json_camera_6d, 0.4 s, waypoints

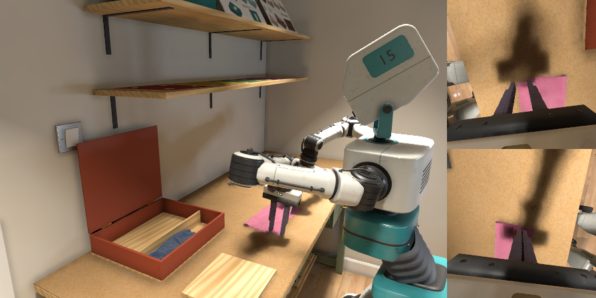R 312 215 1386, -21 93 30, 77 34 -53, 2. L 196 296 1181, -8 95 29, -86 -22 46, 33. Base. Camera 596, -1 -97 -25
{"right": {"position": [0.312, 0.215, 1.386], "rotation": [0.600, -0.119, 0.791, 0.773, 0.342, -0.535], "gripper": 0.002}, "left": {"position": [0.196, 0.296, 1.181], "rotation": [-0.501, 0.214, -0.838, -0.861, -0.218, 0.459], "gripper": 0.033}, "base": [0.000, 0.000, 0.000]}

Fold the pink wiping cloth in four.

{"right": {"position": [0.312, 0.216, 1.386], "rotation": [0.600, -0.119, 0.791, 0.773, 0.342, -0.535], "gripper": 0.003}, "left": {"position": [0.196, 0.299, 1.183], "rotation": [-0.501, 0.214, -0.838, -0.861, -0.218, 0.459], "gripper": 0.033}, "base": [0.000, 0.000, 0.001]}
